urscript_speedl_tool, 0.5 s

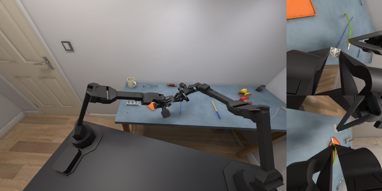R 237 572 551, -78 61 -10, -61 -79 -5, 6. L 190 578 508, 55 75 36, 81 -58 -2, 19. Camera 712, 0 68 73, 100 0 0

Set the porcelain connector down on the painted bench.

speedl(in_tool([0.000, -0.002, 0.008, 0.00, 0.01, 0.00]), a=5) # right
rq_move(252) # right
speedl(in_tool([0.000, 0.001, 0.001, 0.00, 0.00, 0.00]), a=5) # left
rq_move(220) # left
